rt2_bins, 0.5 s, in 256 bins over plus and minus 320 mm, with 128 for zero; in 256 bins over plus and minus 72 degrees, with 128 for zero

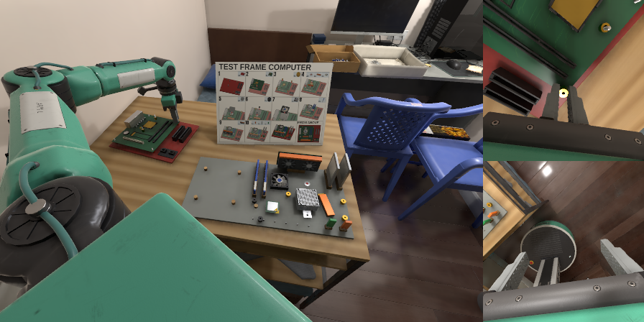R 442 -235 284, 0 0 -100, 0 -100 0, 110. L 502 741 46, 0 0 -100, 68 74 0, 13. Base. Head 40 47. Camera 115 53 577, 52 44 -73, 64 -77 0

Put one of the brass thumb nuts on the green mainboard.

0 128 128 128 128 128 128 0 128 128 128 128 128 47 233 128 128 128 128 128
